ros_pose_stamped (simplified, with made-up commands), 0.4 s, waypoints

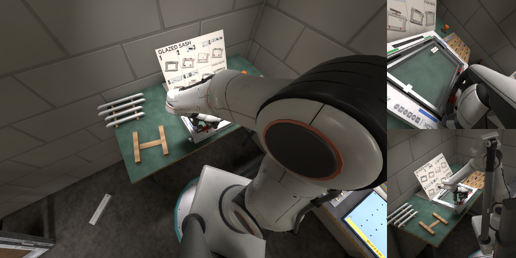R 380 237 48, -10 -8 -99, 74 -67 -2, 18, tips 24 39 155, 24 94 156, 9 64 89, -14 60 80, -31 60 72. Base. Camera 3 179 698, 46 15 -87, 32 -95 0
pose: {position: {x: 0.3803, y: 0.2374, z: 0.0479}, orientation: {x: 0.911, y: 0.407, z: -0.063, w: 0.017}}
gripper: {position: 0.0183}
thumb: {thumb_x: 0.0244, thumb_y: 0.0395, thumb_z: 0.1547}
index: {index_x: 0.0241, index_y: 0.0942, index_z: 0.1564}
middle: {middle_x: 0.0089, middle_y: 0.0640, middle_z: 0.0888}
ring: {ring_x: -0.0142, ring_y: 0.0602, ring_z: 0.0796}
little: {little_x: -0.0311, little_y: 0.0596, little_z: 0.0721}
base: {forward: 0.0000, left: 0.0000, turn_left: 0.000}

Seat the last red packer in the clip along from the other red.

pose: {position: {x: 0.3781, y: 0.2370, z: 0.0408}, orientation: {x: 0.913, y: 0.408, z: 0.025, w: 0.019}}
gripper: {position: 0.0031}
thumb: {thumb_x: 0.0244, thumb_y: 0.0455, thumb_z: 0.1527}
index: {index_x: 0.0250, index_y: 0.0876, index_z: 0.1543}
middle: {middle_x: 0.0089, middle_y: 0.0640, middle_z: 0.0887}
ring: {ring_x: -0.0143, ring_y: 0.0605, ring_z: 0.0791}
little: {little_x: -0.0302, little_y: 0.0589, little_z: 0.0723}
base: {forward: 0.0001, left: -0.0001, turn_left: 0.000}
